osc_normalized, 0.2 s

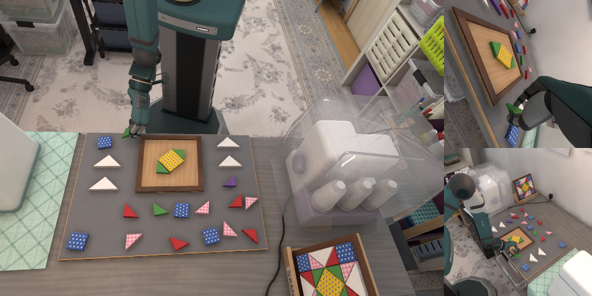R 488 -16 67, 22 -38 -90, 87 49 0, 7, tips 15 31 124, 16 63 125, 6 44 68. Base. Camera 937 280 782, -56 -1 -83, -23 96 14

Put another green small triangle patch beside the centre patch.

[-0.009, 0.249, 0.024, -0.010, -0.006, 0.161, 1.00, 0.000, 0.000, 0.000, 0.000, 0.000, 0.000, 0.000, 0.000, 0.000, 0.000, 0.000, 0.000]
